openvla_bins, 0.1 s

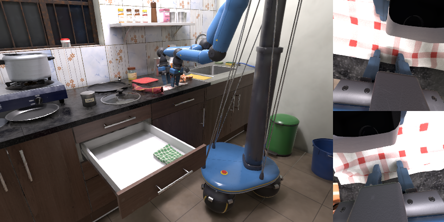R 4 -217 1497, 17 96 23, -73 28 -62, 35. L 61 -195 1438, -10 86 50, 73 -28 62, 35. Base. Camera 1182, -4 -93 -37

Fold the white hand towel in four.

128 130 127 128 128 128 94 128 129 129 128 128 128 94 128 128 128
